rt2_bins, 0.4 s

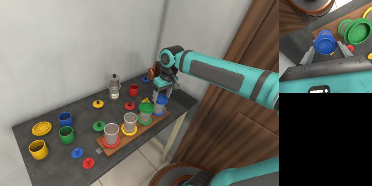R 447 49 117, 0 0 -100, 0 100 0, 74. Camera 32 492 613, 62 -46 -63, -51 -85 12

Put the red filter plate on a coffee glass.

0 148 108 145 128 128 128 82
